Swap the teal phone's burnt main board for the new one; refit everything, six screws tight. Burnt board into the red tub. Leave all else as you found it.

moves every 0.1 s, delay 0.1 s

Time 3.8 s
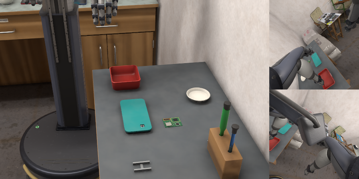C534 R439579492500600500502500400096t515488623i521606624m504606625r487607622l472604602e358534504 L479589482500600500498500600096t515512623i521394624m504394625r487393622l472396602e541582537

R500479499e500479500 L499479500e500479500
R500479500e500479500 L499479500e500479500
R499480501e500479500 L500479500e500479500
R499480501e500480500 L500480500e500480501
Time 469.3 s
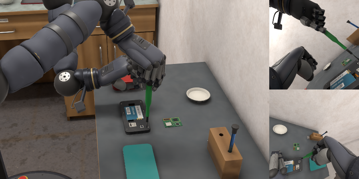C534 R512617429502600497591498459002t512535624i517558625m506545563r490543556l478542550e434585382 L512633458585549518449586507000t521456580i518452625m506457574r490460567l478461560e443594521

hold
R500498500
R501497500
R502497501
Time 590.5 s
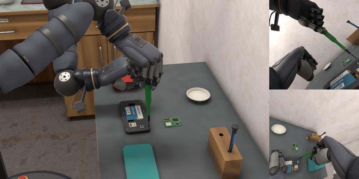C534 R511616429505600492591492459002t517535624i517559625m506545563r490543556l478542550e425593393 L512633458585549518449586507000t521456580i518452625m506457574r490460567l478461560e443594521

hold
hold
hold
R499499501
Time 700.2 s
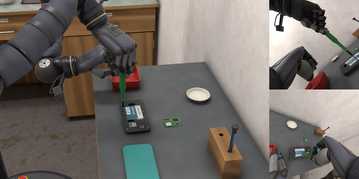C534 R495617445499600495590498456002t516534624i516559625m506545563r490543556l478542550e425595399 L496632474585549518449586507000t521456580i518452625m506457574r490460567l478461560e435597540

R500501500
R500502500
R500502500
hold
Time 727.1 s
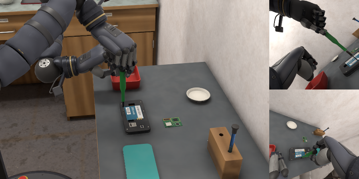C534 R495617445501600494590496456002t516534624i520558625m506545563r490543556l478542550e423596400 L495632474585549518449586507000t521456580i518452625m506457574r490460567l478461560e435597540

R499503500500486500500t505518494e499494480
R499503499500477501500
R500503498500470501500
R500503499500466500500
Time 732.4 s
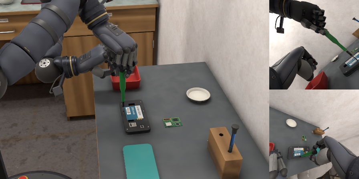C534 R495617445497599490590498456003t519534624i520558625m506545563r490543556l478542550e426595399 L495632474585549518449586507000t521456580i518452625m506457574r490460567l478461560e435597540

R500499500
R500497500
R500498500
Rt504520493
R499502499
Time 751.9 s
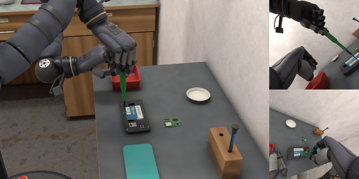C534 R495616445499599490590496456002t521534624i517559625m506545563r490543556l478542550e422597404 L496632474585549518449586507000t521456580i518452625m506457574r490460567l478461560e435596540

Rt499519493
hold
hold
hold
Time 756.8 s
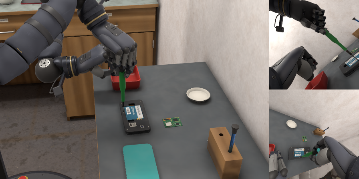C534 R495617445499600493590498456003t516534624i517559625m506545563r490543556l478542550e421597404 L496632474585549518449586507000t521456580i518452625m506457574r490460567l478461560e435596540

R500502500
hold
R500501500
hold
Rt503519493i502482493
hold
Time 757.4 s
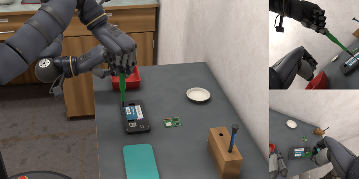C534 R495617445499600493590498456003t516534624i517559625m506545563r490543556l478542550e421597403 L496632474585549518449586507000t521456580i518452625m506457574r490460567l478461560e435596540

R500499500
R500497500
R500498500
hold
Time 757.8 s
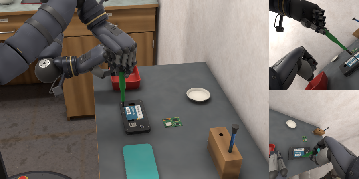C534 R495617445499600493590498456003t517534624i516559625m506545563r490543556l478542550e421597404 L496632474585549518449586507000t521456580i518452625m506457574r490460567l478461560e435596540

R499502500
hold
R500502500
hold
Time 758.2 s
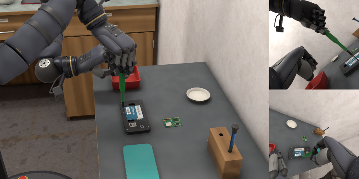C534 R495617445499600493590498456003t517534624i516559625m506545563r490543556l478542550e420597404 L496632474585549518449586507000t521456580i518452625m506457574r490460567l478461560e435596540

hold
hold
R500499500e504500498
R500497500
R500497500
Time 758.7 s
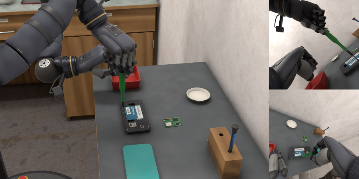C534 R495617445499600493590498456003t517534624i516559625m506545563r490543556l478542550e421597403 L495632474585549518449586507000t521456580i518452625m506457574r490460567l478461560e435597540

hold
hold
Rt501519493
hold
hold
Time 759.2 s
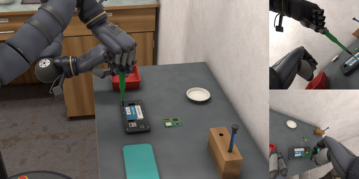C534 R495616445499600493590498456003t517534624i516559625m506545563r490543556l478542550e421597403 L496632474585549518449586507000t521456580i518452625m506457574r490460567l478461560e435597540

hold
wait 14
R501499501
hold
R501501501
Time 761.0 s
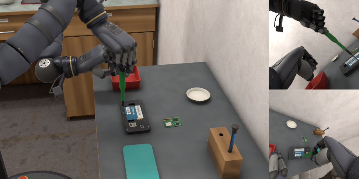C534 R495616445499600493590498456002t516534624i516559625m506545563r490543556l478542550e422597403 L496632474585549518449586507000t521456580i518452625m506457574r490460567l478461560e435597540

R500502500
R500502500
R500502500
R500502500t500519493
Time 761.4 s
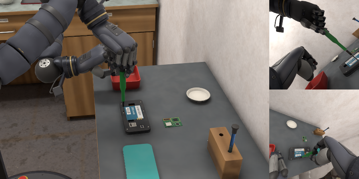C534 R495617445499600493590498456002t516534624i516559625m506545563r490543556l478542550e422597403 L496632474585549518449586507000t521456580i518452625m506457574r490460567l478461560e435597540

hold
hold
R500499500
R500497500
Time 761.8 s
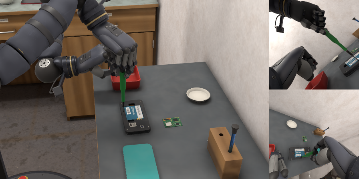C534 R495617445499600493590498456002t515535624i516559625m506545563r490543556l478542550e422597403 L496632474585549518449586507000t521456580i518452625m506457574r490460567l478461560e435597540

hold
R499500500
R499502500
R500502500
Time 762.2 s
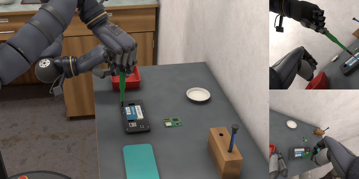C534 R495617445499600493590498456002t514535624i516559625m506545563r490543556l478542550e421597403 L496632474585549518449586507000t521456580i518452625m506457574r490460567l478461560e435597540

R500502500
hold
hold
R500498500t503518493
R500496500
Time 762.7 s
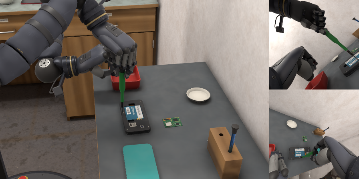C534 R495617445499600493590498456002t514535624i516559625m506545563r490543556l478542550e421597403 L496632474585549518449586507000t521456580i518452625m506457574r490460567l478461560e435597540

hold
hold
hold
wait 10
R500500500500500498500
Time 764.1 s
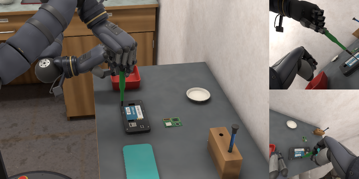C534 R495616445499600493590498456002t515535624i516559625m506545563r490543556l478542550e422597404 L496632474585549518449586507000t521456580i518452625m506457574r490460567l478461560e435597540

R499500500500500497500
hold
hold
hold
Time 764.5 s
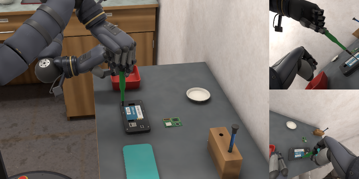C534 R495616445502600493590495456002t515535624i516559625m506545563r490543556l478542550e421597403 L496632474585549518449586507000t521456580i518452625m506457574r490460567l478461560e435597540

R501501501
hold
R500502500
R500502500t504519493
R500502500
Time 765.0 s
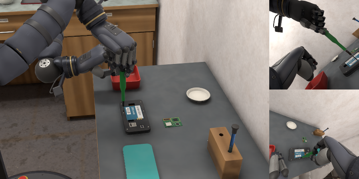C534 R495617445502600493590495456002t515535624i516559625m506545563r490543556l478542550e421597403 L496632474585549518449586507000t521456580i518452625m506457574r490460567l478461560e435597540

R500501500
hold
hold
R500499500
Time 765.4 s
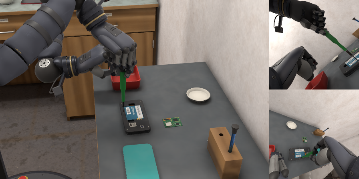C534 R495617445502600493590495456002t516535624i516559625m506545563r490543556l478542550e421597403 L496632474585549518449586507000t521456580i518452625m506457574r490460567l478461560e435597540

R500497500
R500497500
hold
hold
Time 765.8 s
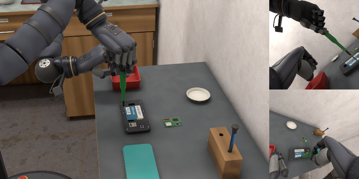C534 R495616445501600493590496456002t516535624i516559625m506545563r490543556l478542550e421597403 L496632474585549518449586507000t521456580i518452625m506457574r490460567l478461560e435597540

hold
hold
hold
Rt502518493
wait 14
Rt501518494i504481492
hold
hold
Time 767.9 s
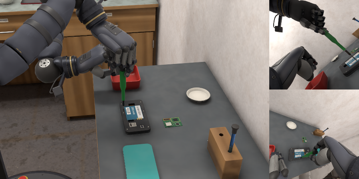C534 R495616445502600493590495456002t516534624i517559625m506545563r490543556l478542550e421597403 L496632474585549518449586507000t521456580i518452625m506457574r490460567l478461560e435597540

hold
hold
Rt505519493
hold
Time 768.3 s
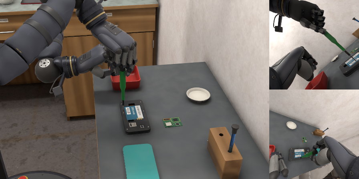C534 R495616445502600493590495456002t514534624i520558625m506545563r490543556l478542550e421597403 L496632474585549518449586507000t521456580i518452625m506457574r490460567l478461560e435597540

hold
hold
hold
Rt506519493
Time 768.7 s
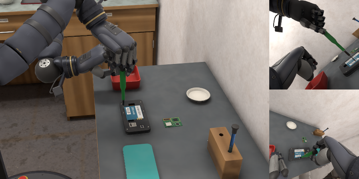C534 R495616445502600493590495456002t514534624i520558625m506545563r490543556l478542550e421597403 L496632474585549518449586507000t521456580i518452625m506457574r490460567l478461560e435597540

hold
hold
hold
hold
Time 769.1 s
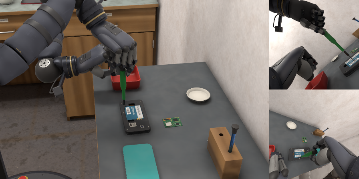C534 R495616445502600493590495456003t516534624i520558625m506545563r490543556l478542550e421597403 L496632474585549518449586507000t521456580i518452625m506457574r490460567l478461560e435597540

hold
hold
Rt505520493
hold
hold
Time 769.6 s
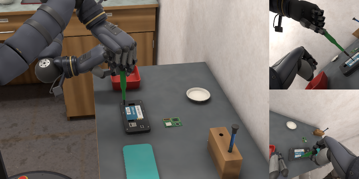C534 R495616445502600493590495456003t517534624i520558625m506545563r490543556l478542550e421597403 L496632474585549518449586507000t521456580i518452625m506457574r490460567l478461560e435597540

hold
hold
hold
hold
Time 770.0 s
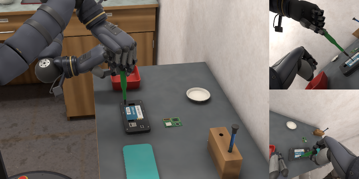C534 R495616445502600493590495456003t518534624i520558625m506545563r490543556l478542550e421597403 L496632474585549518449586507000t521456580i518452625m506457574r490460567l478461560e435597540

hold
hold
hold
Rt505520493
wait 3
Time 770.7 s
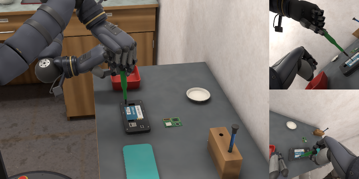C534 R495616445502600493590495456003t520534624i519558625m506545563r490543556l478542550e421597403 L496632474585549518449586507000t521456580i518452625m506457574r490460567l478461560e435597540

hold
Rt501520493
hold
hold
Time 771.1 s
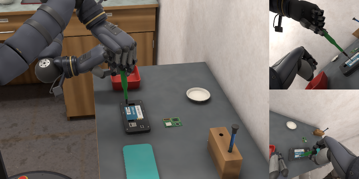C534 R495616445502600493590495456003t521534624i519558625m506545563r490543556l478542550e421597403 L496632474585549518449586507000t521456580i518452625m506457574r490460567l478461560e435597540

hold
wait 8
Rt500520493
hold
hold
